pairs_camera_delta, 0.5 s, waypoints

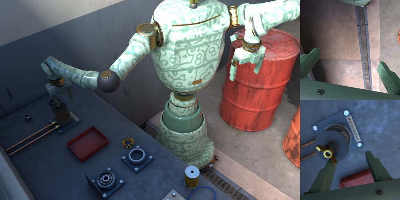R -423 8 1255, 5 75 66, 84 -39 38, 59. L 394 -109 1052, 5 75 66, 93 -28 25, 110. Base. Camera 958, -5 -75 -66

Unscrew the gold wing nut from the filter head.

R: position x=-17 y=-29 z=+33 rotation rx=-0.1 ry=-1.1 rz=-1.2 grip=-1 | L: position x=+0 y=-1 z=+0 rotation rx=-0.1 ry=+0.0 rz=+0.0 | base forward=+0 left=+0 turn_left=+0.0
